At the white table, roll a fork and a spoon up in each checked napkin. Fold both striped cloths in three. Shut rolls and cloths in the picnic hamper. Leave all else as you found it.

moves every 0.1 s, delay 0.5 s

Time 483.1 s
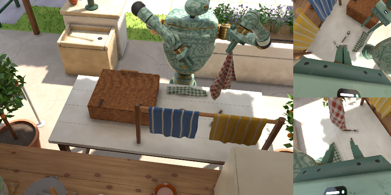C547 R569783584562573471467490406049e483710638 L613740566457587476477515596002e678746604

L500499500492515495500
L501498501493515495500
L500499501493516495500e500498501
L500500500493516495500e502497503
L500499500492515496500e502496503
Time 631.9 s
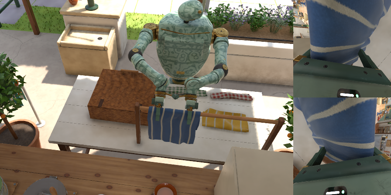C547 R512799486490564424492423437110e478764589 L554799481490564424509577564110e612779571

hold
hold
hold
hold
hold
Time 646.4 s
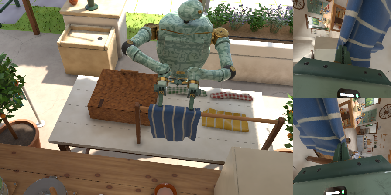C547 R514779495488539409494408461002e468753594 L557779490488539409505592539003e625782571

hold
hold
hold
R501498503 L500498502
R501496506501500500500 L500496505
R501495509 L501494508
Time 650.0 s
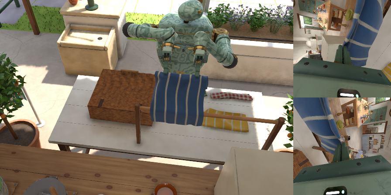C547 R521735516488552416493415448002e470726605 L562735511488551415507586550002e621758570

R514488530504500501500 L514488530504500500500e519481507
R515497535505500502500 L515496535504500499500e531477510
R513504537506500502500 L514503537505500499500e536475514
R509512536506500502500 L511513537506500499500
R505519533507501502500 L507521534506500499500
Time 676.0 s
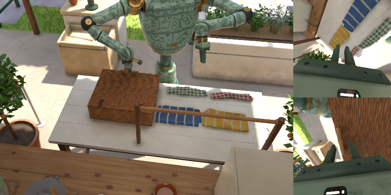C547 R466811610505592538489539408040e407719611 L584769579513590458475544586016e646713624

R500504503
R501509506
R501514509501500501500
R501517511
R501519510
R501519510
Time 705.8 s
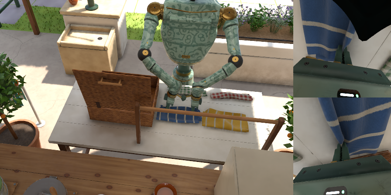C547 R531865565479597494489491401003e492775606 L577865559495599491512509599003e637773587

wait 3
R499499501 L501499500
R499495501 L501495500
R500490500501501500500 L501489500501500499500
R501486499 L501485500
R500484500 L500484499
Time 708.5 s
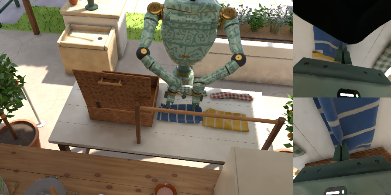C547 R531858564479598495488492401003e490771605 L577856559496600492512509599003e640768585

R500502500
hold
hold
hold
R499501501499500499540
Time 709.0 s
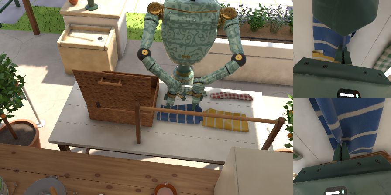C547 R532863563481598494489492401003e491774606 L577856559496600492512509599003e640768585

R500501501499500498540
R501501501499500498526
hold
hold
hold
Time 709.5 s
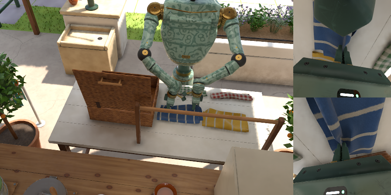C547 R532863563481598494489492401003e492774606 L577856559496600492512509599003e640768585

hold
hold
R503501500500501498500
R506503499499501497500
R505502499499500498500
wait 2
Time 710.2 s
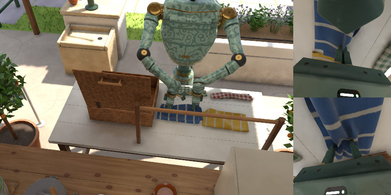C547 R532864564484598493489491401046e490775607 L577856559496600492512509599003e640768585

hold
R501501505
R501501509
hold
hold
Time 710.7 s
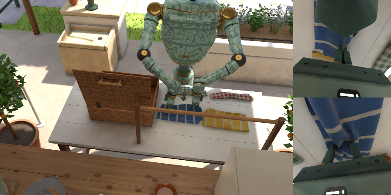C547 R534865563486599492488491401046e491776607 L577856559496600492512509599003e640768585

hold
hold
R500500501
R500501501
hold
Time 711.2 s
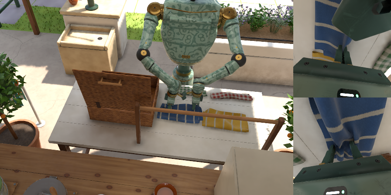C547 R534865565487599492488491401046e490776608 L577856559496600492512509599003e640768585

R500502500
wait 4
R500501500499500500494
hold
R499502500
R499502500500500500494
hold
R500501500499500500494
hold
R499501500500500500494
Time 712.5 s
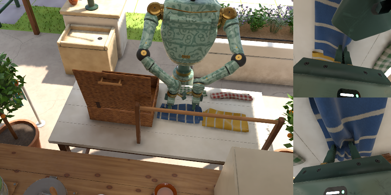C547 R534865565487599492488491401040e490776608 L577856559496600492512509599003e640768585

hold
R500502500500500500494
hold
R500501500499500500494
hold
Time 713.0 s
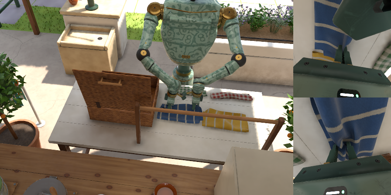C547 R534865566487599492488491401028e490776608 L577856559496600492512509599003e640768585

R499502500500500500496
hold
R500501500500500500497
hold
R499502501
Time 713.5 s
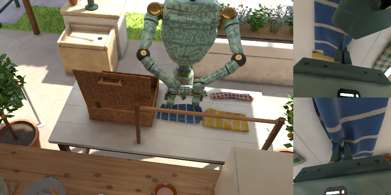C547 R534865566487599492488491401012e490776608 L577856559496600492512509599003e640768585

hold
R500502501500500501497
R499502501500500501504
R499503501501500500504
R500503501
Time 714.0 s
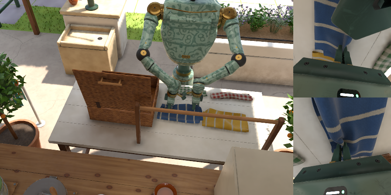C547 R534865565487599492488490401007e489776608 L577856559496600492512509599003e640768585

R500502501500500500500
hold
R500503501499500500500
R500502502
R500502502499500501500
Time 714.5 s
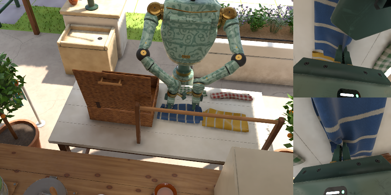C547 R534865565487599492488490401005e489776608 L577856559496600492512509599003e640768585

R500503501499500501500
R500502501499500500500
R500502502499500500500
R500502502498500500504
R500503502498500501500
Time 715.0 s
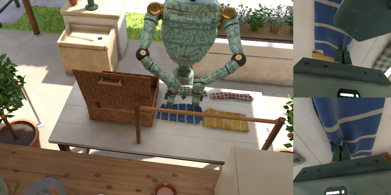C547 R534864565487599490488489401005e489776608 L577856559496600492512509599003e640768585

R500503502498500501500
R500502502498500500500
R500502502497500500500
R500502502497500501500
R500503502497500501500
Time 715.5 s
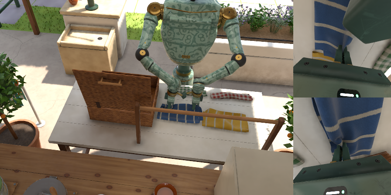C547 R534864565487598486488485402004e488776608 L577856559496600492512509599003e640768585

hold
R500502502
hold
hold
R500502502500500500500
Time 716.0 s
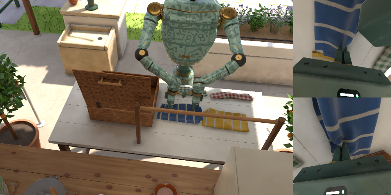C547 R534864565485597480488479403004e487776609 L577856559496600492512509599003e640768585

hold
hold
hold
R500500502502500500500
R500497502503500499500
R500493503504500498504
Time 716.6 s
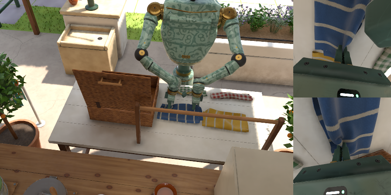C547 R534864565485597479488477403004e487777609 L577856559496600492512509599003e640768585

R500489502504499498500
R500488502504499498500
R500489502504500498500
R500491502503500499500
R500494501
R500497500501500500500
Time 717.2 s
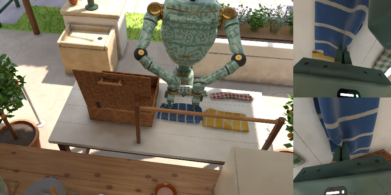C547 R534862566487598483488481402003e485776609 L577856559496600492512509599003e640768585

hold
hold
hold
R500504504500500501500
R500509507499500503500
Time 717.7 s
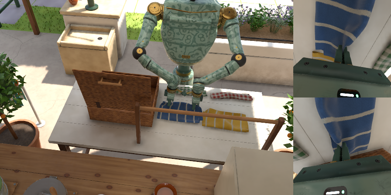C547 R534857567489599488488487402003e483773608 L577856559496600492512509599003e640768585

R500512507
R500511505
R499507503
hold
hold
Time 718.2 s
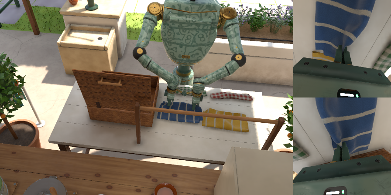C547 R534858567489599488488487402003e484773608 L577856559496600492512509599003e640768585

hold
R500500503501500501517
R500501506
R501502508503501500500
R502503510505501500497
R502502511505500500500
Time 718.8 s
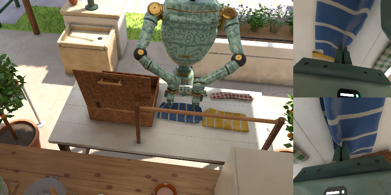C547 R534863569487598487489486402003e485775609 L577856559496600492512509599003e640768585

R501501512504500499500
R501500512503501499500
R502499511503501500500
R502497510503500500500
R501495508503500500503
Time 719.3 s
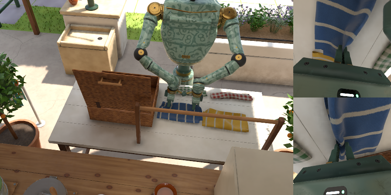C547 R534863572486599492488490401017e486776609 L577856559496600492512509599003e640768585

R501493506503500500500
R501492504
R501493502501500499500
R501495501501500499497
hold
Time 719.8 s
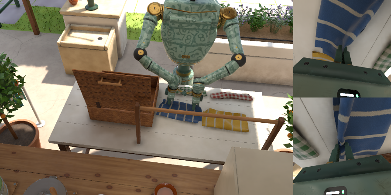C547 R535863578487599498487497401017e485776610 L577856559496600492512509599003e640768585

hold
hold
hold
hold
R499498495500500500540
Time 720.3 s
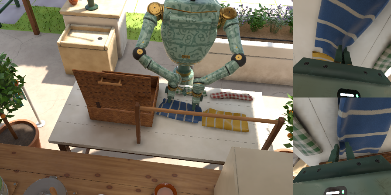C547 R536860580488599502487500401017e483775609 L577856559496600492512509599003e640768585

R499497490500500500540
R499497484500500500525
R498496480
R498495479
R498496480
R499497485499500500500
R499498490
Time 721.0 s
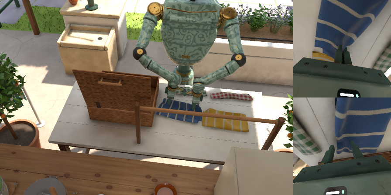C547 R535859578488599502487500401057e484774608 L577856559496600492512509599003e640768585

hold
R500499499
hold
hold
R502500502500502499496
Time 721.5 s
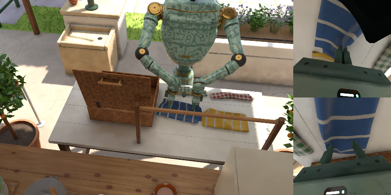C547 R534858568488599502487500401060e488772606 L577856559496600492512509599003e640768585

R503500504500504498500
R505501505499505497500
R506503505499507496500
R506506505499508495500
R505507504499507496500
R505510504499505497500
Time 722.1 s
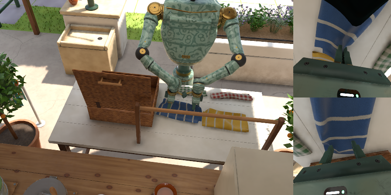C547 R534857567488599502486500401056e488772606 L577856559496600492512509599003e640768585

R504511503499503498500
R503510503
R502506501
R500503500
R499501500
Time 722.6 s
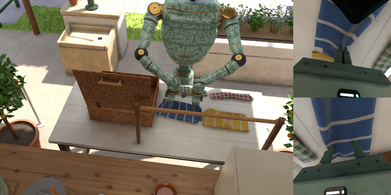C547 R537860569495600501474500403056e486776609 L577856559496600492512509599003e640768585

hold
hold
R500500501
R500501501
R500502500
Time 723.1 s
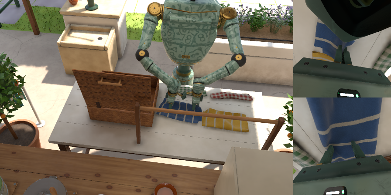C547 R539864570497600500471500404056e488779610 L577856559496600492512509599003e640768585

R500503500
R500503500
R500502500
R500502500
hold
hold
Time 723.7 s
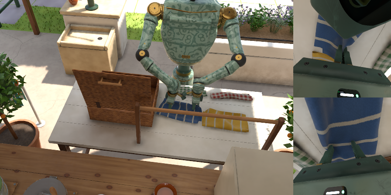C547 R539865570497600500471500404056e488779610 L577856559496600492512509599003e640768585

R500502500500500500494
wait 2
R500503501500500500494
hold
R500502501500500500494
hold
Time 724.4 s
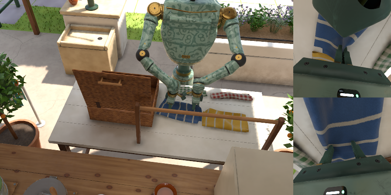C547 R539866570497600501471500404054e489779610 L577856559496600492512509599003e640768585

R500502500500500500494
hold
R500503501500500500494
hold
R500502501500500500494
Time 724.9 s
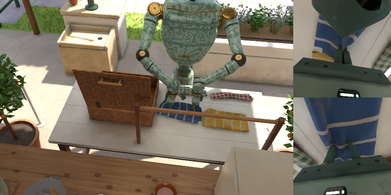C547 R539866570497600500471500404039e489779610 L577856559496600492512509599003e640768585

hold
R499503500500500500494
hold
R499502501500500500494
hold
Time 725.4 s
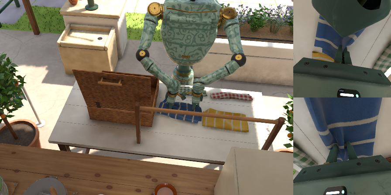C547 R539866570498600500471500404028e489779611 L577856559496600492512509599003e640768585

R500503500500500501495
hold
hold
hold
R499502501500500500496
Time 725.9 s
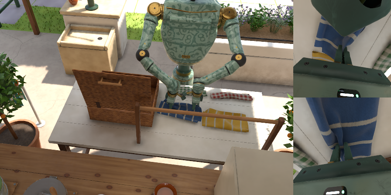C547 R539866570498600500471500404013e488779611 L577856559496600492512509599003e640768585

R499502501500500500504
hold
hold
R500503500
hold
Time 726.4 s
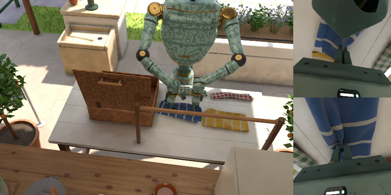C547 R539866570497600500471500404010e489779610 L577856559496600492512509599003e640768585

hold
hold
hold
R499502501
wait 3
R500503500
hold
hold
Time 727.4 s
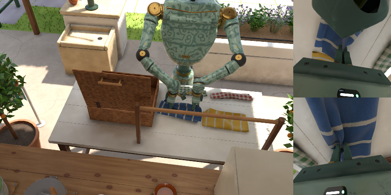C547 R539866570497600500471500404010e489779610 L577856559496600492512509599003e640768585

hold
hold
R499502501
hold
hold
R500503501
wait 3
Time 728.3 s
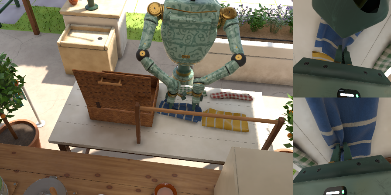C547 R539866570497600500471500404010e489779610 L577856559496600492512509599003e640768585

hold
hold
R499502501
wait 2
R499499500500499500500 L500498500
R499495498500497500500 L499495499
R498490496499496501500 L499493498500501500500
R498486495499496501500 L500492498
R497485495499495501500 L500492499
R497485493498495501500 L500492499
R496487492498495500500 L500493499
R497489492498495500500 L500494499
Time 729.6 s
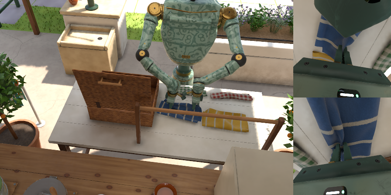C547 R538865569497600500473500404010e488779610 L577855559496600492512509599003e640767585

R497492494499496500500 L500496499
R498495496499498500500 L500497500
R499497498
hold
hold
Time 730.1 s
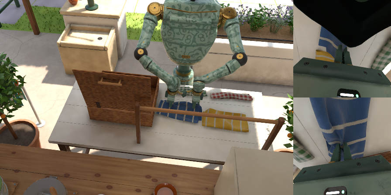C547 R537858566496600497481496402010e485774608 L577851558495600492513509599003e641765584

hold
hold
R501502500 L500503501499500500500
R501504500501501500500 L500507502497500500500
R501506500 L500510503494500501500
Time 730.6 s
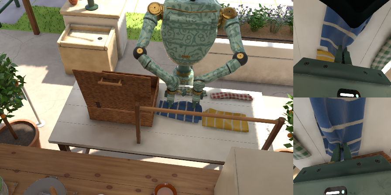C547 R536855564496600495485495401010e484772607 L577850557495600492513509599003e641764584

R502507500501502500500 L501512504493499501500
R502507500501502500500 L502513504492499501500
R502508500501502500500 L501512504492500501500
R501508500501502500500 L500511504492500501500
R502508501501502500500 L500509503492500501500
R502507501501502499500 L501509504493500500500
R501507501 L501508504493499500500
